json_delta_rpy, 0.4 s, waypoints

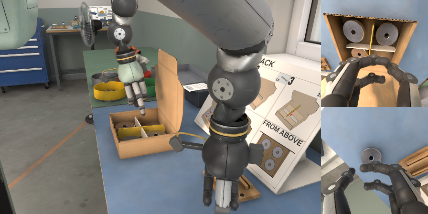R 437 -425 882, -1 1 -100, 50 87 0, 83, tips 0 -57 145, 23 -17 118, 0 44 146, -23 -17 118. L 391 32 907, 18 -10 -98, 1 99 -10, 70, tips 0 31 145, 23 18 117, 0 -57 147, -23 17 117. Base. Camera 224 -747 1234, 27 88 -39, 95 -30 -1

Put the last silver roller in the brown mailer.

{"right": {"position": {"x": -9.0, "y": 1.6, "z": -53.5}, "grip": 0.67, "thumb": {"thumb_x": 0.0, "thumb_y": -0.5, "thumb_z": -0.1}, "index": {"index_x": 0.0, "index_y": -0.1, "index_z": 0.1}, "middle": {"middle_x": 0.0, "middle_y": 0.1, "middle_z": -0.1}, "ring": {"ring_x": 0.0, "ring_y": -0.1, "ring_z": 0.1}}, "left": {"position": {"x": 0.2, "y": -0.1, "z": -0.2}, "grip": 0.55, "thumb": {"thumb_x": 0.0, "thumb_y": -0.8, "thumb_z": -0.4}, "index": {"index_x": 0.0, "index_y": -0.2, "index_z": 0.6}, "middle": {"middle_x": 0.0, "middle_y": 0.9, "middle_z": 0.2}, "ring": {"ring_x": 0.0, "ring_y": 0.1, "ring_z": 0.5}}}
